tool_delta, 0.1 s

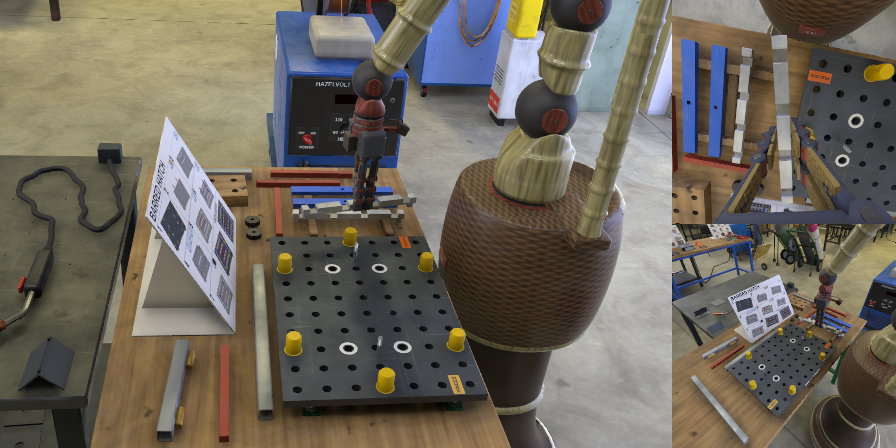R 112 806 1436, 0 100 1, 34 1 -94, 19. Base. Camera 933, 4 52 85, 100 -7 0

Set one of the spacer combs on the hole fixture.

R495534489499501481481 B500500500
